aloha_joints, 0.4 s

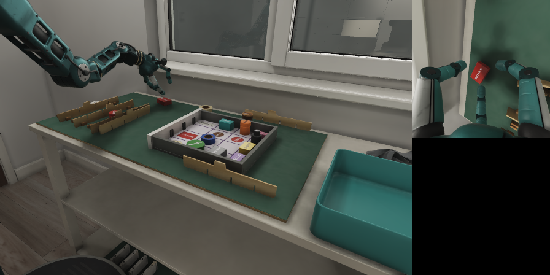R joints -17 35 67 -52 -51 -124, 712 78 104, 48 -19 -86, -78 36 -52, 65, tips 0 -41 152, 35 20 153, -35 20 153. Torso joints 627. Base. Camera -162 -692 407, 77 47 -43, 53 -85 1
[-0.305, 0.615, 1.176, -0.916, -0.891, -2.157, 0.44, 0.000, -0.041, 0.152, 0.035, 0.020, 0.153, -0.035, 0.020, 0.153, 0.627, 0.000, 0.000, 0.000]

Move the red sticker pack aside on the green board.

[-0.335, 0.625, 1.120, -0.938, -0.820, -2.148, 0.44, 0.000, -0.041, 0.152, 0.034, 0.020, 0.153, -0.034, 0.020, 0.153, 0.627, 0.000, 0.000, 0.000]
